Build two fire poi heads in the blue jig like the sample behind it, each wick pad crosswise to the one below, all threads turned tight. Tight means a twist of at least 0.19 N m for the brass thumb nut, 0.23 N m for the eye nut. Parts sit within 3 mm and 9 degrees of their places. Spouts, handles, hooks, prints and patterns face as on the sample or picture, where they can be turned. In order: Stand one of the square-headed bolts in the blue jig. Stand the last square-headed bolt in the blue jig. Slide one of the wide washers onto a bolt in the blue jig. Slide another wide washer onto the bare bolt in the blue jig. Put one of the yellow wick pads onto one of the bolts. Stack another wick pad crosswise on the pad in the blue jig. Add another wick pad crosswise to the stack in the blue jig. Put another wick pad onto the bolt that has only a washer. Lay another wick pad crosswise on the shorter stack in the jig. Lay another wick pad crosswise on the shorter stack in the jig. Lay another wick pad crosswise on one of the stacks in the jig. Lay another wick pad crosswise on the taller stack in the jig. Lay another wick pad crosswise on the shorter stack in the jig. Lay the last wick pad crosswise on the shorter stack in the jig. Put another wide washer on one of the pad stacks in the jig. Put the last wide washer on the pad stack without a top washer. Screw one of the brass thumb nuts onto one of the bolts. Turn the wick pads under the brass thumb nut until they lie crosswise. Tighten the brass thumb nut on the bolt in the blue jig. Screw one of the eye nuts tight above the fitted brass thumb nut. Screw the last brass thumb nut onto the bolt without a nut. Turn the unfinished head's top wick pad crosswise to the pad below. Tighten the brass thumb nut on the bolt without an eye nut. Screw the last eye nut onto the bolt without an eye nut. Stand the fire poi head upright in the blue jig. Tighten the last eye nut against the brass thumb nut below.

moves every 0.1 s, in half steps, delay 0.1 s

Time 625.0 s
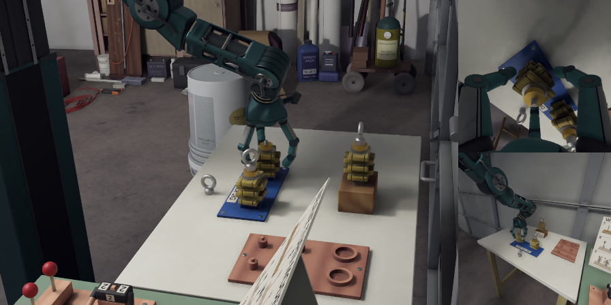C525 R513648564500600500515500401071t500456652i538522653m462522652e460559565

hold
hold
Rt500503500i497498500m502499500
Rt500505500i495497500m504498500
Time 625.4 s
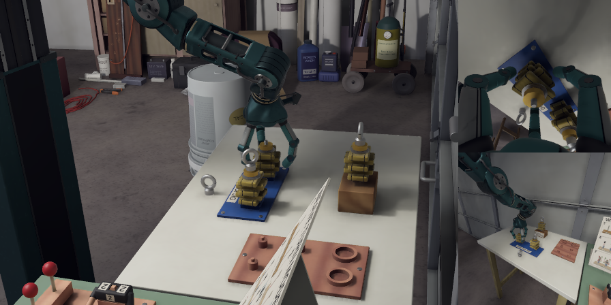C525 R513648564500600500515500401071t500456652i538522653m462522652e460559565

Rt500505500
Rt500505500i495497500m504497500
Rt500505500i495497500m504497500
Rt500499500i495497500m501500500
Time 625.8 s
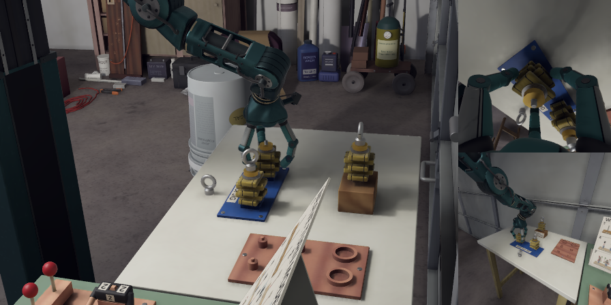C525 R513648564500600500515500401062t500461653i533519653m465520653e460559565

Rt500499500i495497500m499500500
Rt500506499i494496498m506496499
Rt500516496i484491493m518490494
Rt500523493i475485488m527484489
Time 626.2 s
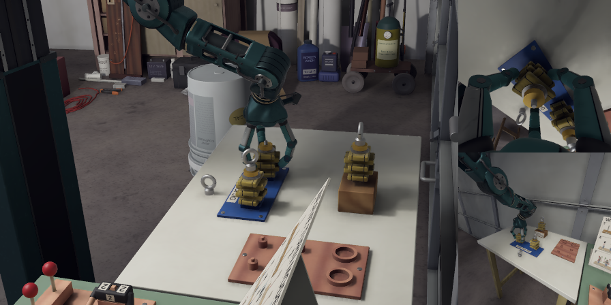C525 R513648564500600500515500401057t500463653i529517653m467519653e460559565

Rt500523491i473484486m529484487
Rt500522492
Rm527485488
hold
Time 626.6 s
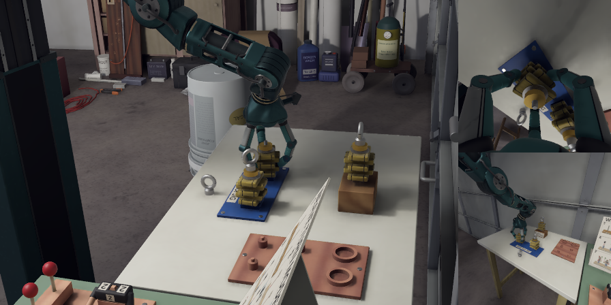C525 R513648564500600500515500401053t500465652i528516652m469518652e460559565

Rm527485488
R501498497500502500500
R502500499500510500500
R502500499499518498500
R500500500499520498500
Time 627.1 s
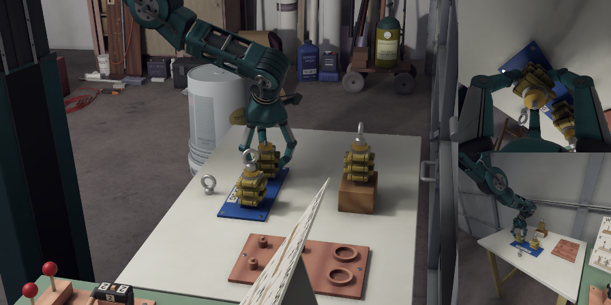C525 R513648564500600500510500401052t500465652i528516652m469518652e460559565

R500500500500522500500
R502500499500522500500
R500500500500522500500i475486488m528485487
R498500501500524500500t500518493m529485487
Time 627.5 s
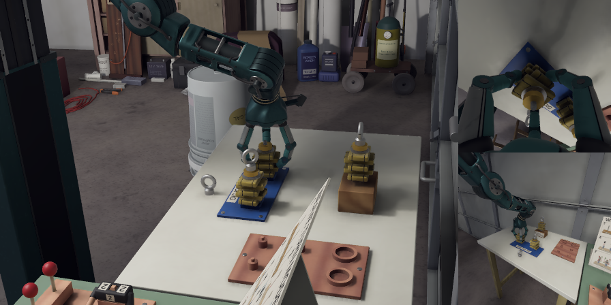C525 R513648564500600500496500400051t500468651i526515651m467519652e456563566

R496500502500524500500i477487488m530484487
R495500503500520500500i477488489m530484487
Ri478489489m531484487
R495500503503512501500i478489489m531484487
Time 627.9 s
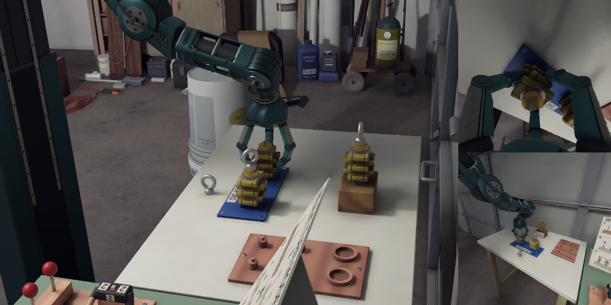C525 R514648564501600499488499401052t500466652i525514652m466520652e453565567

Ri478489489m531484487
Ri478490489m531484487
Ri478490490m531484487
R495500503503520501500i478490490m531484487
R493500504503526501500i478490489m531484486
